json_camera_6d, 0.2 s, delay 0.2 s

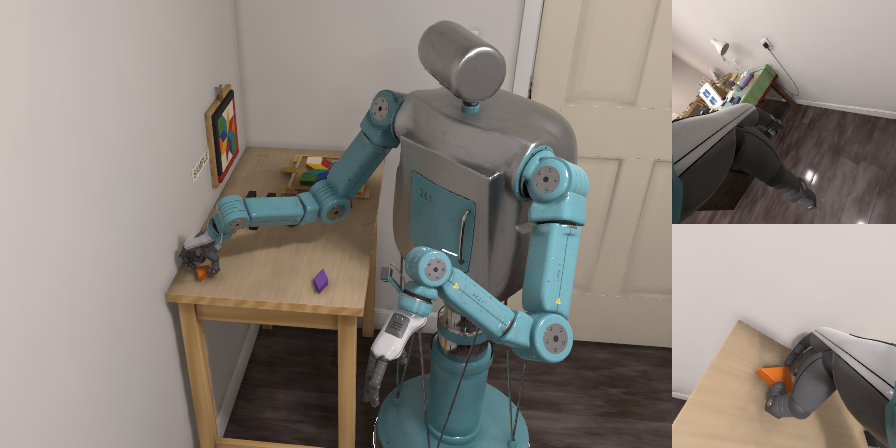R -351 124 1787, 0 85 53, -91 -21 35, 17, tips 17 24 106, 17 69 107, 6 44 71. L 94 283 1260, 1 85 53, 56 -44 70, 96, tips 15 12 123, 21 -106 124, 4 -106 125. Base. Camera 1052, 0 -85 -53
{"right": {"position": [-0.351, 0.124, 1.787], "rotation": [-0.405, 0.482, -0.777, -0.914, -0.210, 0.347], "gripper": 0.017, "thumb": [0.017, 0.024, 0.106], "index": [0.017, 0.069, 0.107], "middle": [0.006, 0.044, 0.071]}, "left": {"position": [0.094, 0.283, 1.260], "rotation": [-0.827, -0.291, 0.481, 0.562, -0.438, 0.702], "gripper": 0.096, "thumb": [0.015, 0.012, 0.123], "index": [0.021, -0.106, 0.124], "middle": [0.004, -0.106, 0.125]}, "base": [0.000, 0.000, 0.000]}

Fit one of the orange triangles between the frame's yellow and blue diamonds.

{"right": {"position": [-0.347, 0.095, 1.781], "rotation": [-0.447, 0.465, -0.764, -0.894, -0.229, 0.385], "gripper": 0.002, "thumb": [0.018, 0.029, 0.105], "index": [0.018, 0.065, 0.106], "middle": [0.006, 0.044, 0.066]}, "left": {"position": [0.094, 0.283, 1.260], "rotation": [-0.827, -0.291, 0.481, 0.562, -0.438, 0.702], "gripper": 0.096, "thumb": [0.015, 0.012, 0.123], "index": [0.021, -0.106, 0.124], "middle": [0.004, -0.106, 0.125]}, "base": [0.000, 0.000, 0.000]}
